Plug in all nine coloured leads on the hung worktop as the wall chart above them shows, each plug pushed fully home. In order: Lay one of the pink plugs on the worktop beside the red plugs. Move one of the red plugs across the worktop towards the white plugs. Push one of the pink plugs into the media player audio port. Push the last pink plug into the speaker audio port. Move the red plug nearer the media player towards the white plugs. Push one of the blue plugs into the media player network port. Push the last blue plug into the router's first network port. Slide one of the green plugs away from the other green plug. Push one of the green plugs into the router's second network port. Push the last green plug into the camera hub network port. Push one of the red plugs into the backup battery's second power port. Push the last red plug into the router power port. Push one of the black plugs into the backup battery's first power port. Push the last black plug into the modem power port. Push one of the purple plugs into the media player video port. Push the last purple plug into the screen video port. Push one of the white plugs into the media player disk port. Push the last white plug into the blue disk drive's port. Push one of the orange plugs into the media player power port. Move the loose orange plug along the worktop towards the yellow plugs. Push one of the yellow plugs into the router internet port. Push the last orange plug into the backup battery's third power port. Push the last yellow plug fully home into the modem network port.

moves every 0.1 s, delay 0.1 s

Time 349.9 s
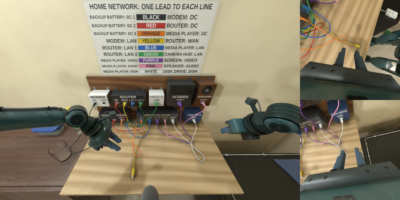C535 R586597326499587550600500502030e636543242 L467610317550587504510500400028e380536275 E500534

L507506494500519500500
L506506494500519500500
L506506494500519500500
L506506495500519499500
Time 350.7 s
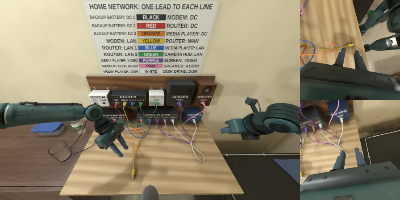C535 R586597326499587550600500502030e635543242 L472615312545586477455499411028e388541285 E500534

L505507495500519500500e515505514
L505508495500519500500e515506513
L505507496500519499500e515504512
L505508495500519500500
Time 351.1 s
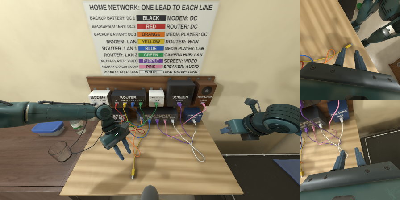C535 R586598326499587550600500502030e636543242 L475619310536586465432499427028e394543291 E500534

L505508496501519500500
L505509496501519500500
L505510496500519500500
L504512496500519500500
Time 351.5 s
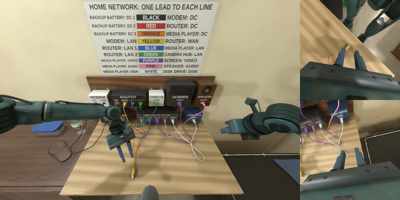C535 R586597326499587550600500502030e636543242 L477622308525587457414500449028e401546296 E500534

L504513497500519500500e520507511
L504515497500519500500e522506511
L504517498500519500500e523509510
L504522499500518500500e522513508
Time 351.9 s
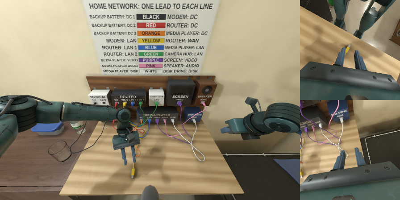C535 R586597326499587550600500502030e636543242 L478627306514586452404500472028e410548301 E500534

L504527499500517500500e522514507
L503525499500513500500
L502518500500509500500
L501510500
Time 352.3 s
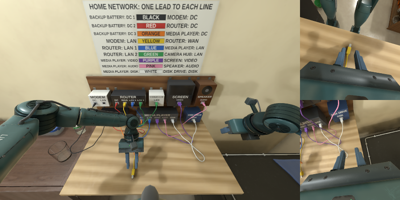C535 R586597326499587550600500502030e635543242 L480638306501586449400500497028e419555304 E500534

L500504500501501500500
hold
L500500500
hold
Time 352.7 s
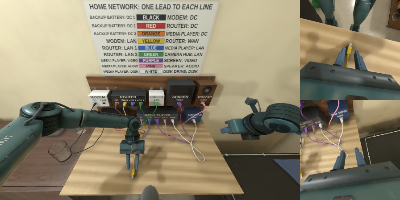C535 R586597326499587550600500502030e636543242 L480640306500587450400500500028e421556304 E500534

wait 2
L500503498500500500497
L501508496500499500497
L501512496
L500514498
L500513500
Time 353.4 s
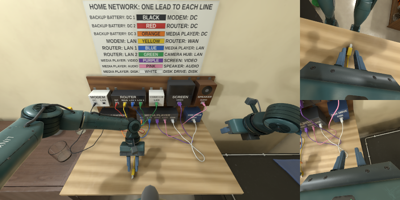C535 R586597326499587550600500502030e636543242 L480643305500587450400500499025e421558304 E500534

L500511500
L500508500
L500506500
hold
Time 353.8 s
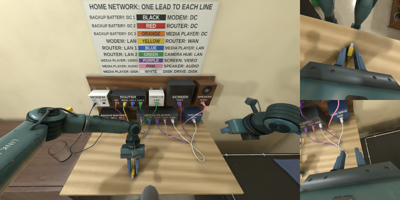C535 R586597326499587550600500502030e636543242 L480647305500586450400500499025e422561304 E500534

hold
L500501500500500500475
hold
hold
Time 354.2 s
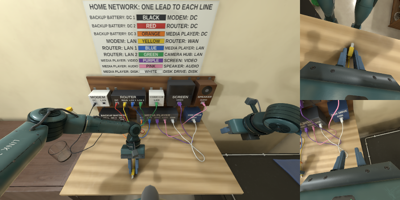C535 R586597326499587550600500502030e635543242 L481648305500587450400500499016e422562304 E500534

hold
hold
hold
L498496500500499501500e499494501
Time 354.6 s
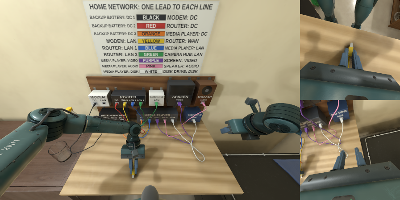C535 R586597326499587550600500502030e635543242 L481648305500587450400500499012e422562304 E500534

L496491500501497502500e496490501
L494487501503492504500e491487500
L491487501504487507500e488485499
L488487502504484509500e486483498
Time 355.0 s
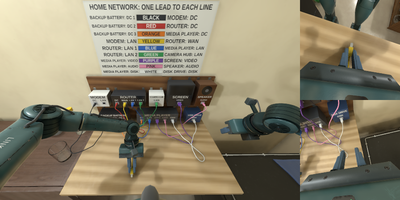C535 R586597326499587550600500502030e635543242 L479644305500588452401496491012e420558304 E500534

L487488502503484510500e488484498
L486489502502484510500
L487489502502484510500
L486488502501484510500
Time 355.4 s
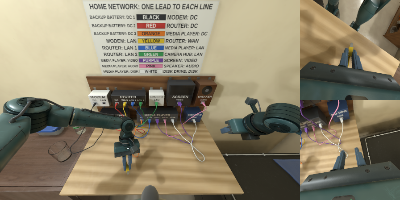C535 R586597326499587550600500502030e635543242 L473639306499590456407483467012e415551303 E500534

L486488502500485510500
L486488503499484510500
L486488504498484510500
L486488505497484510500e495489498
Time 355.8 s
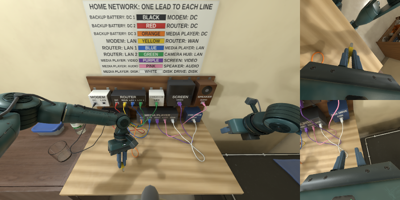C535 R586597326499587550600500502030e636543242 L467634307496590456421470446012e412547302 E500534

L486488505496484509500e495491498
L486488505495483508500e495492497
L486488505494483507500
L487488506493484507500
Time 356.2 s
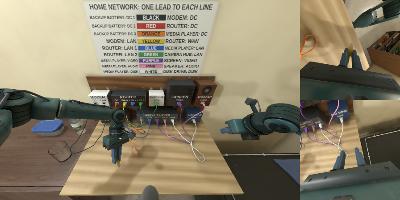C535 R586597326499587550600500502030e636543242 L461629309497586449441458432012e409543301 E500534

L487488506493484506500
L487487506493484506500
L487487506492483505500
L488487506492483505500
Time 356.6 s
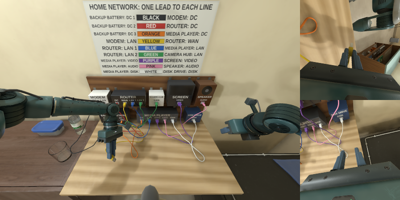C535 R586597326499587550600500502030e636543242 L455624311503580440463445425012e406543299 E500534

L488488506492484504500
L488487507492484504500e495498497
L488487508491483503500
L490488509491483502500e492507496
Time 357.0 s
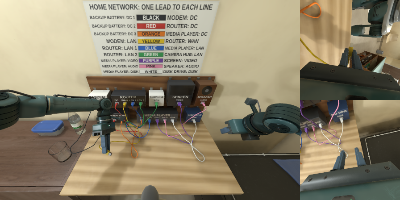C535 R586597326499587550600500502030e636543242 L450618314514573433485435426012e403543297 E500534

L490489509491484501500e493511496
L491488510491484501500
L492488511491483500500
L493489513491483499500
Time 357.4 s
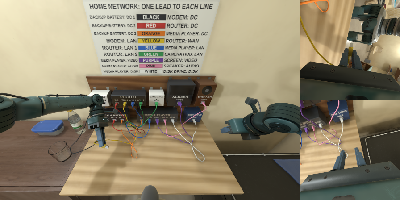C535 R586597326499587550600500502030e636543242 L446613318530564430504425433012e401545296 E500534

L493489514491483498500
L494489514491483498500
L494489515492483498500
L495490515492483497500
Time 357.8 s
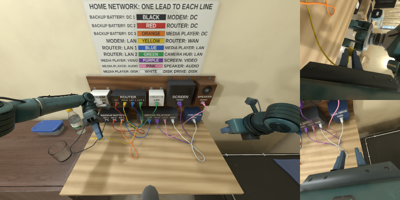C535 R586597326499587550600500502030e636543242 L443609323547555431516418445012e399548295 E500534

L495489516492483496500e496513495
L495490516493483496500e495516496
L494490516493483496500e494516493
L494489516493484495500e496515494
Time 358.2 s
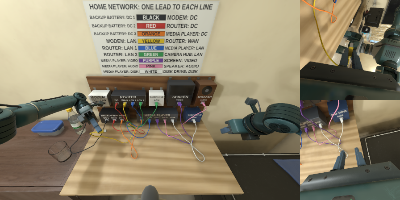C535 R586597326499587550600500502030e636543242 L441604331568544442524411461012e398553293 E500534

L494489516493484494500e496515493
L494490516494483494500e493515491
L494491515494482494500e490514488
L494491513495482494500e487513485
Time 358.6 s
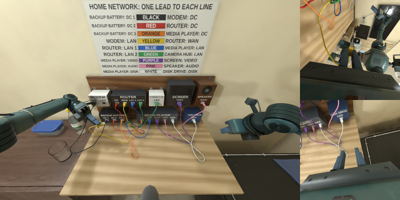C535 R586597326499587550600500502030e635543242 L438599338584533457524406476012e396559290 E500534

L494491510495483493500e485514481
L494494507496483493500e483516477
L494496506497482494500e481515474
L493498508497482494500e484514475
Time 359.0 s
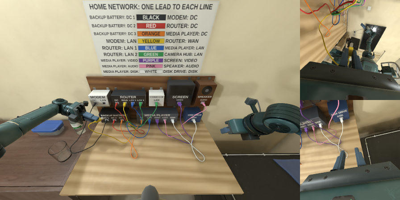C535 R586597326499587550600500502030e635543242 L436597342595522478520403488012e390566282 E500534

L493500511497482493500e489516479
L494501515498482493500e494518482
L493502519498482493500e498518485
L492504522498482493500e502519489
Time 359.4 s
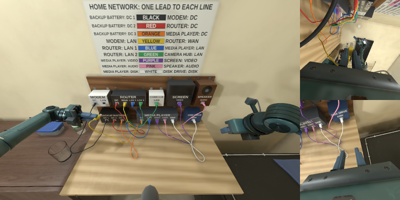C535 R586597326499587550600500502030e636543242 L433597347599512503512401496012e385572273 E500534

L492505525499482493500e505520492
L492506529499482494500e510520496
L492507532499482494500e513520500
L494504533499482496500e512517501
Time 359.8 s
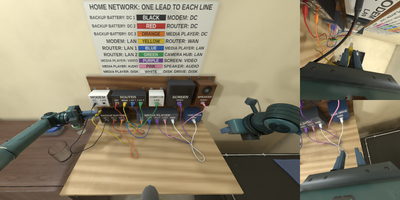C535 R586597326499586550600500502030e636543242 L429599358596503529503400500012e387580270 E500534

L496501532499483498500e510514500
L498498525500487499500e507509500
L499499516500491500500e504506499
L499499508500495500500
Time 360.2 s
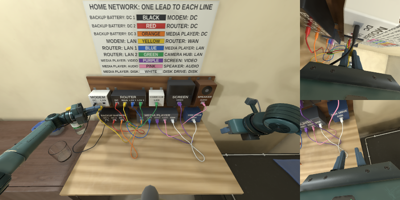C535 R586597326499587550600500502030e635543242 L428599370587500548500400500012e392586270 E500534

hold
hold
hold
hold
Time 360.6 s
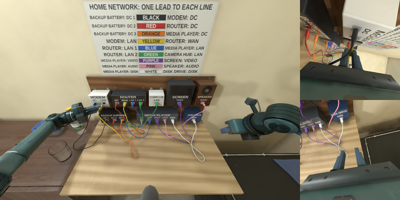C535 R586597326499587550600500502030e636543242 L427599371586500551500400501012e392587270 E500534

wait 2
L500500502
L500501504
L501501505500501500500
L501501505e508502509
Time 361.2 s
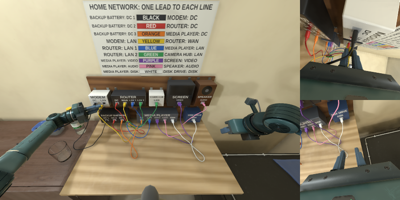C535 R586597326499587550600500502030e636543242 L427600372586500551500400501012e393587271 E500534

L501501505501502500500e510502509
L501502505e509500510
L500500506500501500500
L500499507
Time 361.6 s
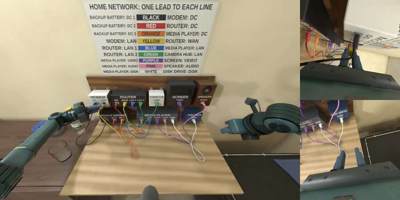C535 R586597326499586550600500502030e636543242 L428600374587500549500400500012e396587275 E500534

L500499507
L501499507
L501498507
L501498507
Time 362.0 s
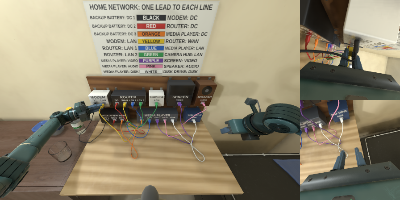C535 R586597326499587550600500502030e636543242 L427601376587500549500400501012e398586278 E500534

L500498508
L500500509
L500500510
L500500510
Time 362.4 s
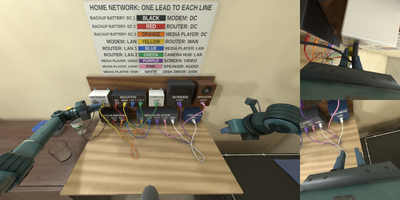C535 R586597326499586550600500502030e635543243 L428600378588500548500400500012e400585281 E500534

L500500512
L500502502500500500500
L500501502
hold
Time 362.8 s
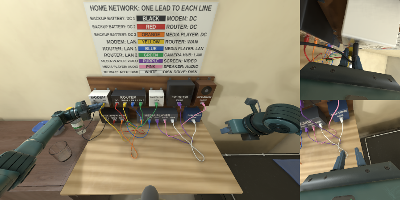C535 R586597326499586550600500502030e635543243 L428600378587499549499400499012e401584282 E500534

L500501504498500501500
hold
hold
L500500504
L500500505499499501500
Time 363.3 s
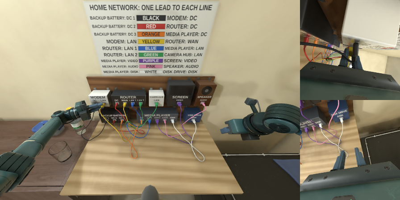C535 R586597326499586550600500502030e635543243 L428600378587499548499400500012e400585281 E500534

L501500507499497501500
L501500509499496501500
L501500510500496500500
L501500511500496500500
